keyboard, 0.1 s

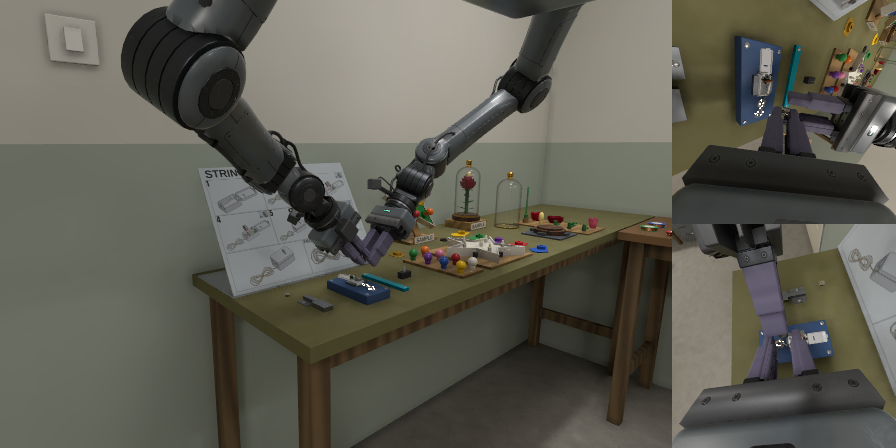R 67 240 866, -54 71 -45, -64 0 77, 23. L 49 229 842, 54 71 45, 55 -70 45, 10. Base. Camera 321, 0 19 98, 100 0 0

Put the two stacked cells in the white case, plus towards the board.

R> d6 r6 w5 k1 e2 l1 x4 L> f1 w1 k1 j1 x2
